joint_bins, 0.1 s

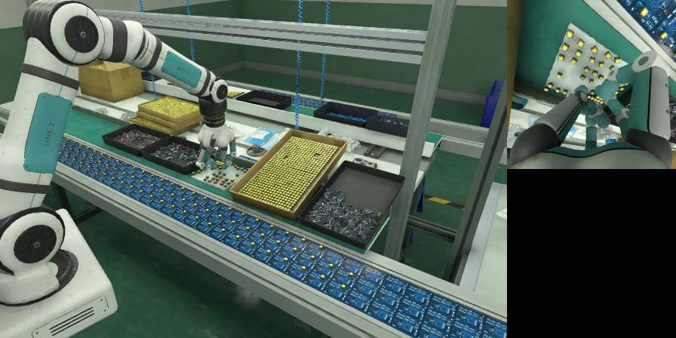R joints -17 24 100 5 51 -70, 594 180 37, 7 9 -99, 10 99 10, 30, tips 0 28 100, 26 -9 109, 8 12 147, -16 21 108, -14 -5 147. Torso joints 471. Base. Camera 77 -656 565, 54 69 -49, 78 -62 -2

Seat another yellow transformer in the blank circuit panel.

128 129 128 128 127 128 48 128 128 128 128 128 128 128 128 128 128 128 128 128 128 128 128 128 128 128
